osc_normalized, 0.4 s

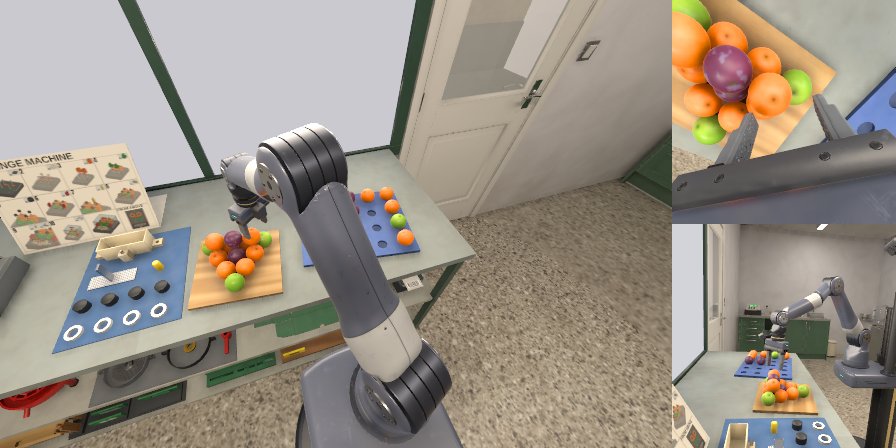R 570 224 120, 6 6 -100, 69 -72 0, 67. Base. Camera 16 132 703, 63 -19 -75, -29 -96 0

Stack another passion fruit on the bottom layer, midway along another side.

[0.079, -0.576, 0.033, 0.001, 0.001, -0.290, -0.28, 0.000, 0.000, 0.000]
